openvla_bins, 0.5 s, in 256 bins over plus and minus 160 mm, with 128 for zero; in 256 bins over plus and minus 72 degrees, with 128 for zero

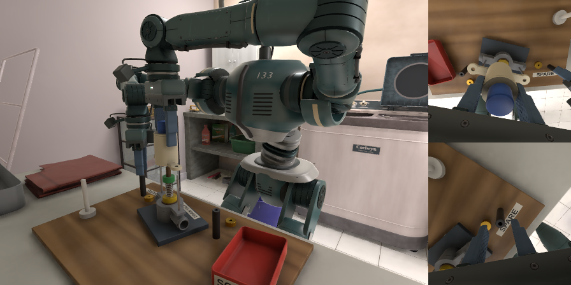R -210 75 677, 1 98 21, -8 -21 97, 37. L -104 -10 505, 0 97 23, -54 -19 82, 49. Base. Camera 1125, 0 -97 -23

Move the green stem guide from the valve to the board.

164 87 71 129 103 122 86 142 174 58 128 128 128 91 128 128 128
